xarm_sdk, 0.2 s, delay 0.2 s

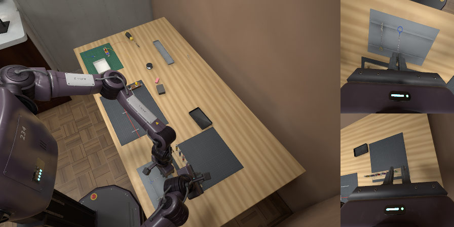R 609 -33 1018, 49 33 -81, 25 -94 -23, 20. L 464 56 883, -6 -11 -99, -48 87 -7, 5. Base. Camera 488 -292 1905, 5 55 -83, 99 -16 -5
right.set_servo_cartesian([608.5, -32.8, 1018.1, -163.9, -33.1, 5.8])
right.set_gripper_position(153)
left.set_servo_cartesian([463.7, 55.9, 882.7, -176.1, -6.2, -151.4])
left.set_gripper_position(39)
base.move(0.0, 0.0, 0.0)

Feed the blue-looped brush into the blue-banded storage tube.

right.set_servo_cartesian([570.1, -0.5, 1025.7, -151.8, -31.4, -4.5])
left.set_servo_cartesian([467.2, 87.5, 913.5, -173.6, -15.4, -136.8])
left.set_gripper_position(47)
base.move(-0.2, 0.1, 0.0)
